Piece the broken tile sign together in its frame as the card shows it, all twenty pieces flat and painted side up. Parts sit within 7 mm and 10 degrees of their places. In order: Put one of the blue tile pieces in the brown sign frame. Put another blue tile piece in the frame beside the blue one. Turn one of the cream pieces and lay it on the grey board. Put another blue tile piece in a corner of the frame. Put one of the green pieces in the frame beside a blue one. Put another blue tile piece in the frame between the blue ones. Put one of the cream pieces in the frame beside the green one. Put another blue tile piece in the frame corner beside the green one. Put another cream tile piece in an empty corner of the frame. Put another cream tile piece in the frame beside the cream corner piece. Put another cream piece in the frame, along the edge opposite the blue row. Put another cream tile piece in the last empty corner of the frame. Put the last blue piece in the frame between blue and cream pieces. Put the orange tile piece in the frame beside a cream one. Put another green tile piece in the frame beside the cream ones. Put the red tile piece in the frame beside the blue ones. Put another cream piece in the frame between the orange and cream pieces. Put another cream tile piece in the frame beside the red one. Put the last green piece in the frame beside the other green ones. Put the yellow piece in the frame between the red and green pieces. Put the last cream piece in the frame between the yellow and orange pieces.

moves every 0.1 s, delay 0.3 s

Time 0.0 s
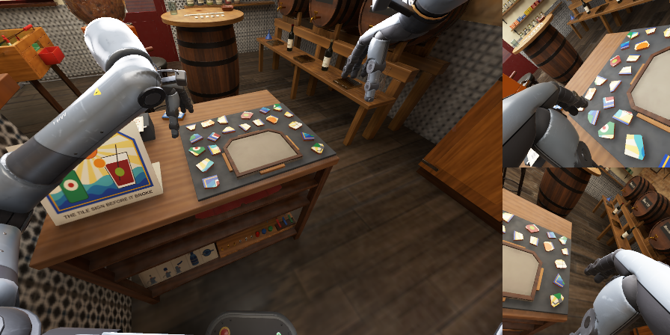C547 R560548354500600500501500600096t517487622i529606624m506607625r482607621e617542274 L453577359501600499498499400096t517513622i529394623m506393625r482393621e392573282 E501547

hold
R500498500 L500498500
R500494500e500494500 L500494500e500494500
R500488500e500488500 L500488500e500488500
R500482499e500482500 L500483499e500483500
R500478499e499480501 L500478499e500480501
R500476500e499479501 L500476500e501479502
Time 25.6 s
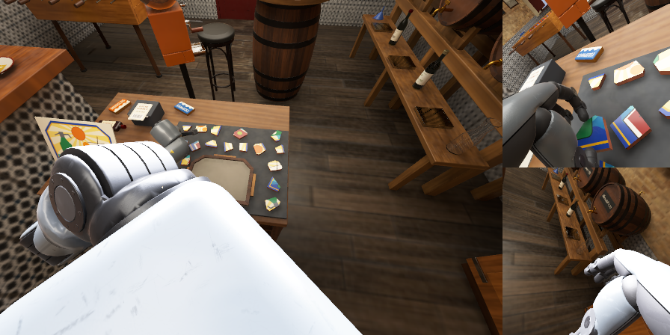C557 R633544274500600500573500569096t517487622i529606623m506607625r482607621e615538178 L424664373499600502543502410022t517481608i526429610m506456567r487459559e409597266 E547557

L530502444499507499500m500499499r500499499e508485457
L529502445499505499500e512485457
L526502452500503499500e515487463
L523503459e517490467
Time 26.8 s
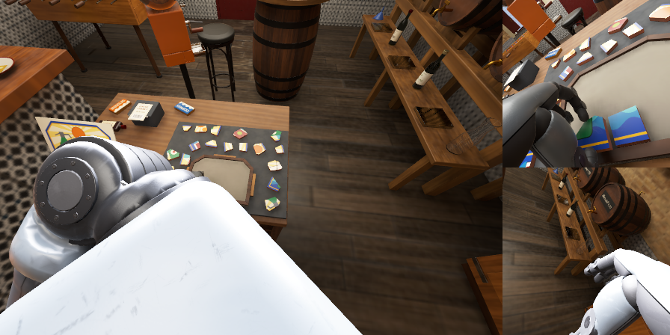C557 R633544274500600500573500569096t517487622i529606623m506607625r482607621e615538179 L453665324499600502524502403023t517481608i526429610m506455563r486458556e431590219 E547557

L501498503
L501497505e489501508
L500499504e486499509
L500503502e489499506
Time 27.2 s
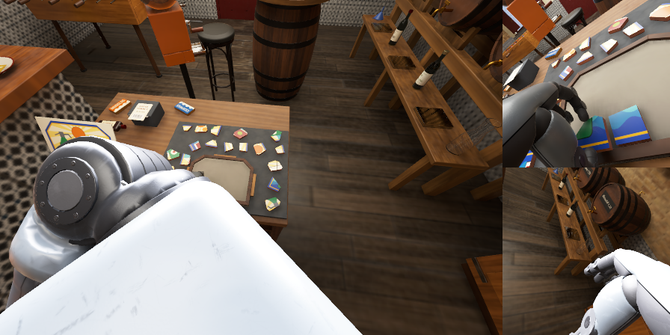C557 R633544274500600500573500569096t517487622i529606623m506607625r482607621e615538178 L453666323499600502524502403023t517481608i526429610m506455563r486458556e432590218 E547557

L500505501e492499505
L500506500t502493498e493499505
L501506499e494500505
L502507499e494500504
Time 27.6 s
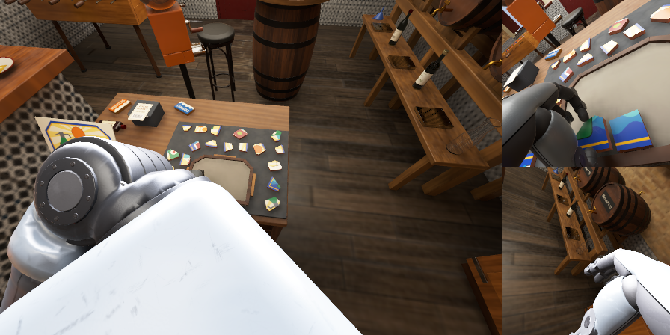C557 R633544274500600500573500569096t517487622i529606623m506607625r482607621e615538178 L453666325499600502524502403023t517481608i526429610m506455563r486458556e427590221 E547557

Le493499505
L500502500t501495498i500506498
Lt500498499i500502499e495498503
L500501499t500501500i500499500
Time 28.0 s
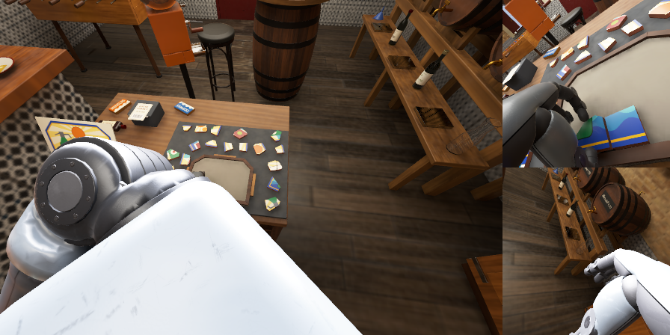C557 R633544274500600500573500569096t517487622i529606623m506607625r482607621e615538178 L453668325499600502524502403023t517481609i526429610m506455563r486458556e425590224 E547557

Lt500502500
Lt500503500i500498500
Lt500501500i500498500
L500499500i500498500
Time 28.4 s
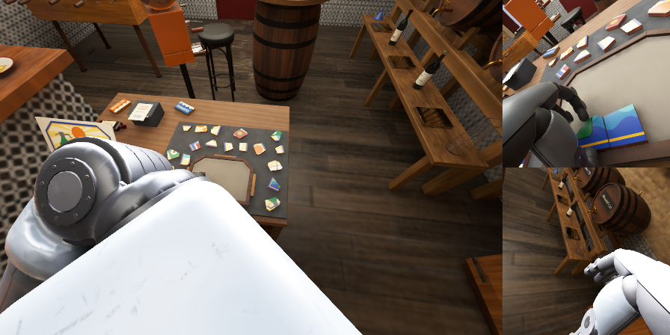C557 R633544274500600500573500569096t517487622i529606623m506607625r482607621e615538178 L453669325499600502524502403023t517481608i526428609m506455563r486458556e423589225 E547557

L500495500i500498500m500501504r500501503e494497502
L501491502t500501500i500497500m500500506r500501505e489495506
L501488512500495499500t500502500i500497500m500500506r500500506e484501517
L501486525500490499500m500500506r500501506e484512530
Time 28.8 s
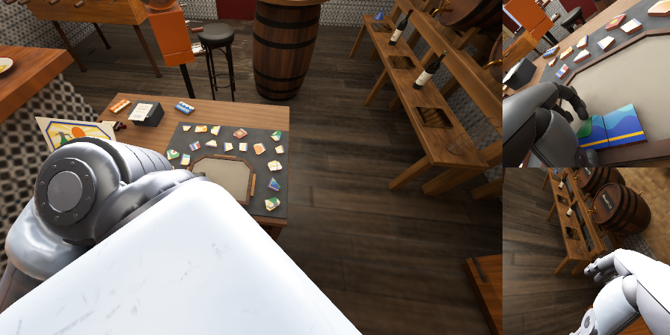C557 R633544274500600500573500569096t517487622i529606623m506607625r482607621e615538178 L453669325499600502524502403026t517483608i526426609m506455563r486458556e423589225 E547557

L501491542500484500500m500501505r500501505e493531544
L502496554500478501500m500501504r500501504e510547551
L503498559500476500500m500500503e525552554
L503498559500476500500e533548556
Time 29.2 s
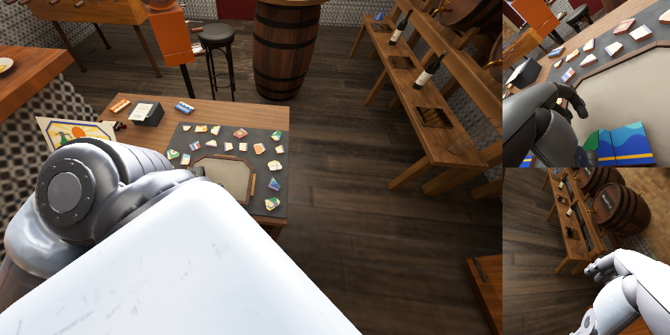C557 R633544274500600500573500569096t517487622i529606623m506607625r482607621e615538179 L453664330500600502531502405029t517485608i527423609m506455570r487458563e417590232 E547557

L501498559500475501500m500500501e543543557
L501498559500475501500
L502499559501475500500
L502499559501476500500
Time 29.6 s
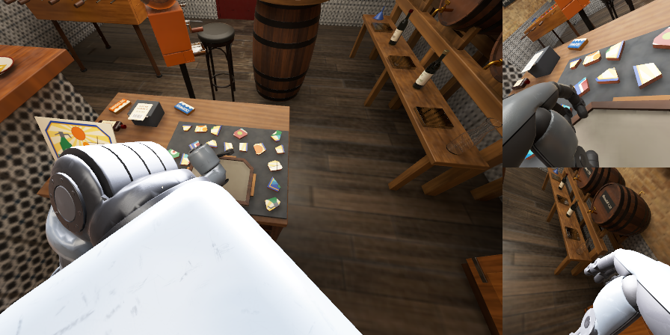C557 R633544274500600500573500569096t517487622i529606623m506607625r482607621e615538178 L454663353500600501560501420029t517485608i527423609m506456575r487459566e425610254 E547557

L501499559500476500500
L501500558500476500500
L501504553501477500500
L501509547501480501500
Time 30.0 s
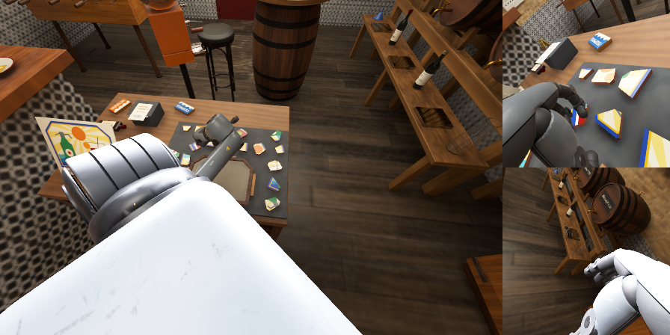C557 R633544274500600500573500569096t517487622i529606623m506607625r482607621e615538178 L456663378499600501585501447029t517485608i527423609m506456575r487459566e443621281 E547557

L500509535500485501500
L500507522500491500500
L499504509501496500500
L499501502
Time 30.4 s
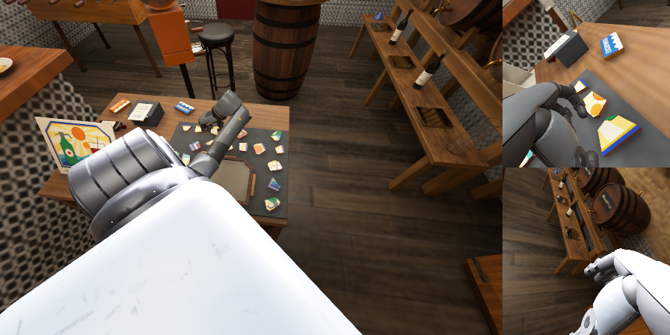C557 R633544274500600500573500569096t517487622i529606623m506607625r482607621e615538178 L456665401499600500597501477029t517485608i527423609m506456575r487459566e459616308 E547557

hold
hold
L501501500500500500500
hold
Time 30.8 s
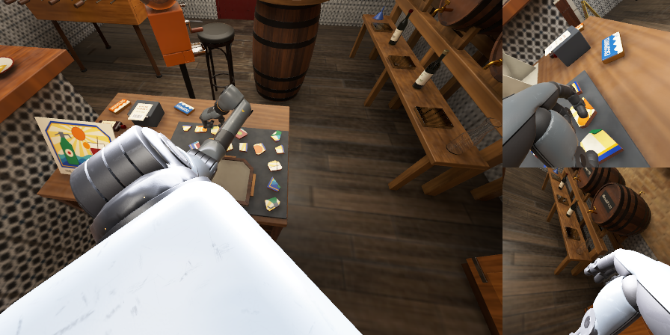C557 R633544274500600500573500569096t517487622i529606623m506607625r482607621e615538178 L456667407498600500599502486029t517485608i527423609m506456575r487459566e464612315 E547557

L501503499
L503507498500501500500
L504510498500502500500
L502510499
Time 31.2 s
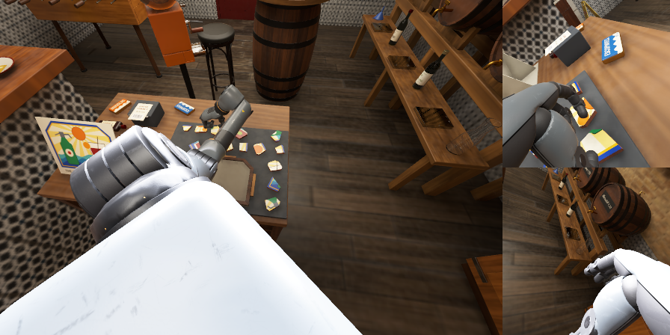C557 R633544274500600500573500569096t517487622i529606623m506607625r482607621e615538178 L457667407498600500599502486029t517485608i527423609m506456575r487459566e464612315 E547557

L500509500
L500509500
L500506500t500496499i500504499
L500502500
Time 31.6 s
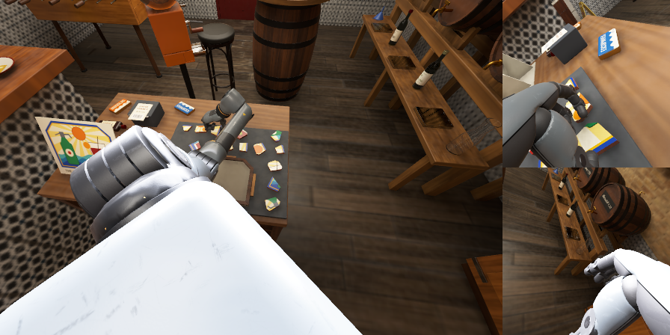C557 R633544274500600500573500569096t517487622i529606623m506607625r482607621e615538178 L458671406498600500599502484029t517485608i527423609m506456575r487459566e464613315 E547557

Lt500495499i499505499
Lt500496500i499505500
Lt500501500i500500501
Lt501499499i500502499m500500499
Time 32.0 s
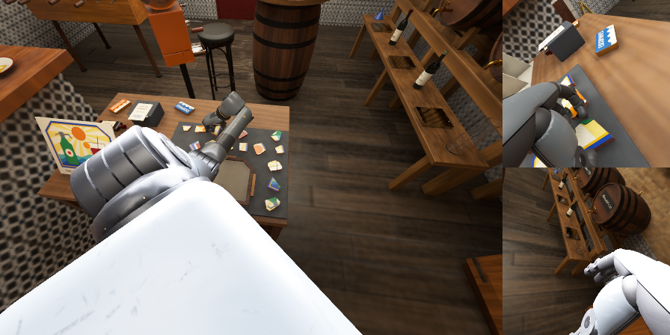C557 R633544274500600500573500569096t517487622i529606623m506607625r482607621e615538178 L458674406498600500599502484025t517483608i526426609m506456575r487459566e465613315 E547557

Lt501496499i500504498m500500497r500500497
Lt501493499i500507498
L500500500m500500497
Lm500500497r500500497
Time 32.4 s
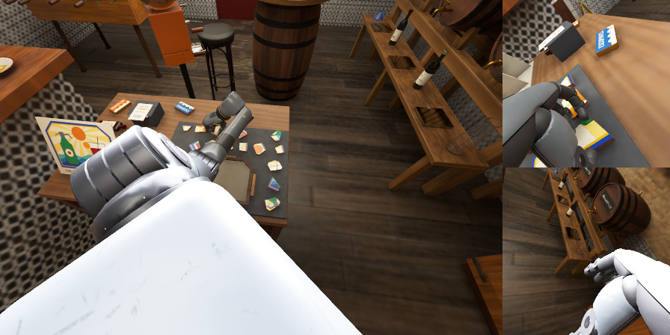C557 R633544274500600500573500569096t517487622i529606623m506607625r482607621e615538178 L458674406498600500599502484024t517482607i526427609m506456574r487459566e465613315 E547557

L500497500m500500497
L500491500m500500497r500500497
L500484499500503500500m500500497r500500497e490503495
L499480495500510500500e483507488
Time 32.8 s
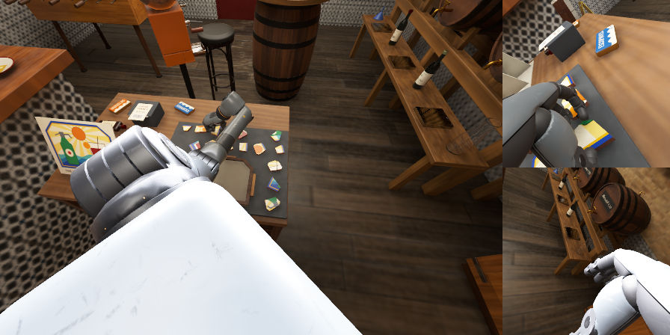C557 R633544274500600500573500569096t517487622i529606623m506607625r482607621e615538178 L458673406498600500599502484023t517481608i526427609m506456570r487459563e465613315 E547557

L498481491500518501500m500500497r500499497e477510479
L498486488500525501500
L499492486500529500500m500500497r500499498
L498497486500530500500
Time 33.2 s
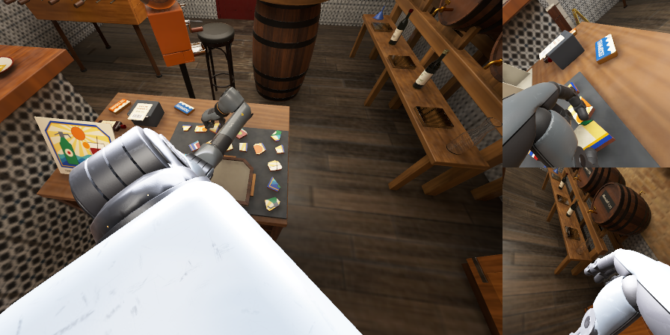C557 R633544274500600500573500569096t517487622i529606623m506607625r482607621e615538178 L457666405498600501597502474023t517481608i526427609m506456567r487459559e461614312 E547557

L498500486500530500500
L498501486500529501500
L498500486500528501500e466494475
L498499486500528500500e466490478
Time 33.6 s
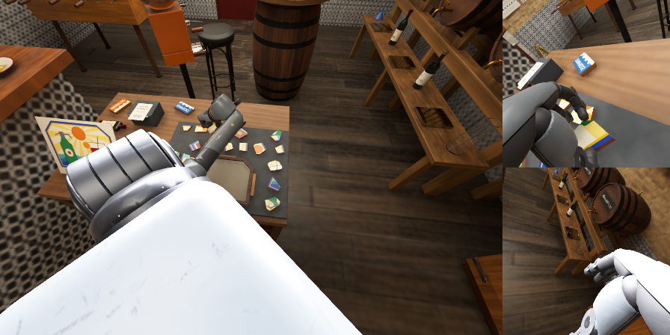C557 R633544274500600500573500569096t517487622i529606623m506607625r482607621e615538178 L456664400499600501578502437023t517481608i526427609m506456564r487458557e448618300 E547557

L498500486500527500500e468488479
L498501486500526500500
L498500487500526500500
L498500487499526499500
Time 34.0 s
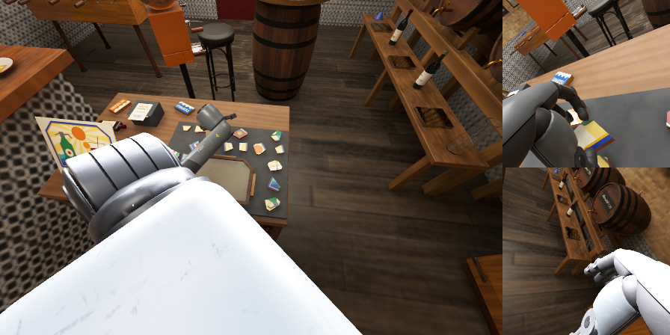C557 R633544274500600500573500569096t517487622i529606623m506607625r482607621e615538178 L455664394499600502545502411023t517481608i526427609m506456564r487458557e434616288 E547557

L498500487499525499500
L497500486500524500500
L497500486500523500500
L497501486499523499500
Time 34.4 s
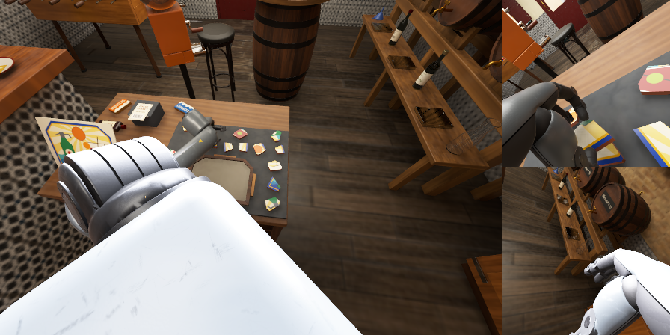C557 R633544274500600500573500569096t517487622i529606623m506607625r482607621e615538178 L454664388499600502508502400023t517481608i526427609m506456564r487458557e421609281 E547557

L498501487499522499500
L497501487500521500500
L497500487500521500500
L497500486499521500500
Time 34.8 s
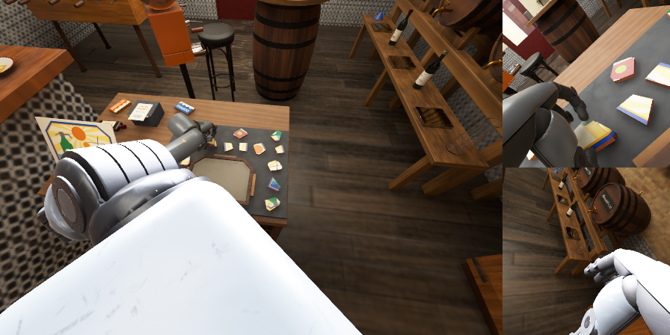C557 R633544274500600500573500569096t517487622i529606623m506607625r482607621e615538178 L453664382500600502473502404023t517481608i526427609m506456564r487458557e410599279 E547557

L498500486499520500500
L498501486499519499500e486454523
L497501486499519499500e490449528
L497501487499518500500t501494498i500505498m500499499r500499499e496453529
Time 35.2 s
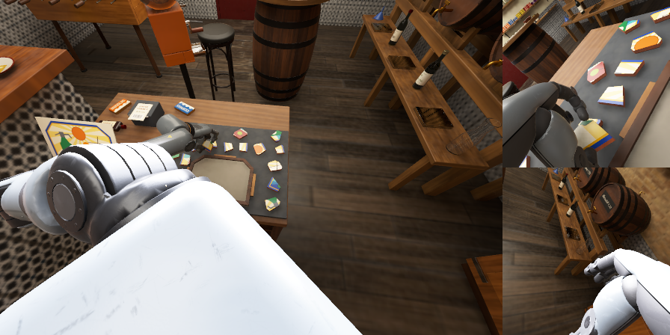C557 R633544274500600500573500569096t517487622i529606623m506607625r482607621e615538178 L452664376500600502444502417023t517481608i526428609m506456564r487458557e400584282 E547557

L497501488500517501500t500496499i500503499e500467521
L496500487500517501500t499502501i500497502m500500511r500502510e500486507
L497499489499514500500e499500497
hold
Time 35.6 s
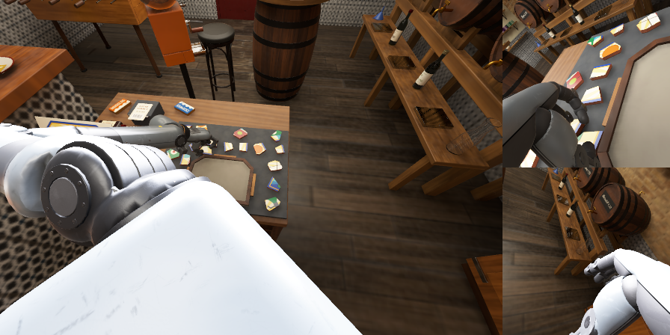C557 R633544274500600500573500569096t517487622i529606623m506607625r482607621e615538178 L450664370501600501424502435013t518474606i526434607m506455563r486458557e396564293 E547557

hold
Li500499500m500500501
L500500501500502500500t500504500i500496500 B500500500
L501499504500507500500t500508501i501492500
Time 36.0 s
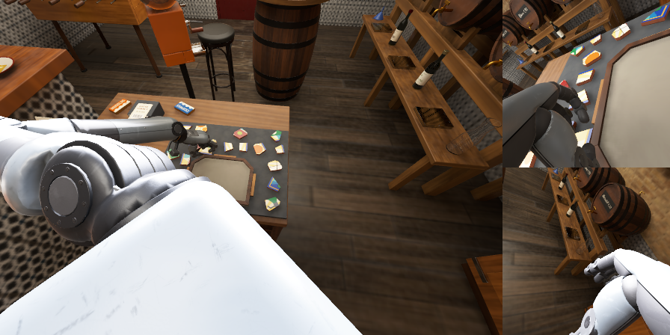C557 R633544274500600500573500569096t517487622i529606623m506607625r482607621e615538178 L449664367501600501415501448016t517477607i526431609m506456574r487460566e396561294 E547557

L502498508500514500500
L503498513500522500500t500505500
L504498516500527500500
L505498518500529500500i500499500e517518527
